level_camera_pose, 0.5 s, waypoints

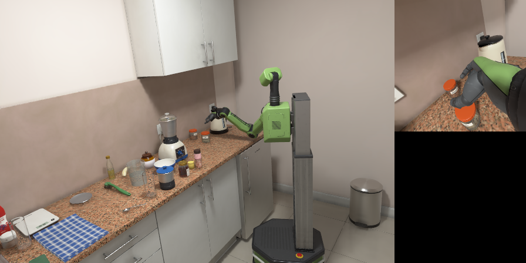R 4 636 2415, -81 57 14, 11 -10 99, 42, tips 15 8 124, 15 85 126, 6 44 74, -10 40 66. Base. Camera 1703, -3 29 96, 99 11 0
R501659854419557514511490599042t500500500i500500500m500500500r500500500 B500500500

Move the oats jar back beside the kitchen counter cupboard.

R500659854419557514511490599042i500501500 B466501473
